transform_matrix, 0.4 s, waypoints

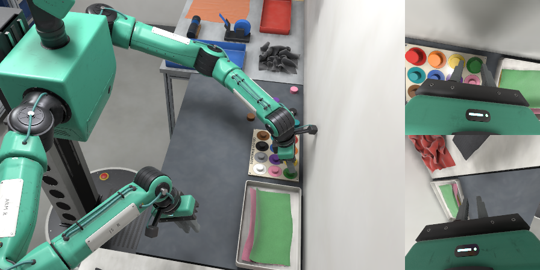R 512 -339 151, 42 1 -91, -91 -1 -42, 20. L 790 10 52, 34 0 -94, 0 -100 0, 41. Base. Camera 637 -818 1092, -13 65 -75, 98 19 0
right matrix: 0.012 -0.905 0.424 0.512 -1.000 -0.010 0.006 -0.339 -0.001 -0.424 -0.905 0.151; gripper: 0.020
left matrix: 0.939 0.001 0.343 0.790 0.001 -1.000 -0.001 0.010 0.343 0.001 -0.939 0.052; gripper: 0.041
base: 0.000 0.000 0.000

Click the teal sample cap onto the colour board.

right matrix: 0.012 -0.905 0.424 0.511 -1.000 -0.011 0.005 -0.339 0.000 -0.425 -0.905 0.151
left matrix: 0.940 0.000 0.343 0.794 0.001 -1.000 -0.001 0.102 0.343 0.001 -0.940 0.070
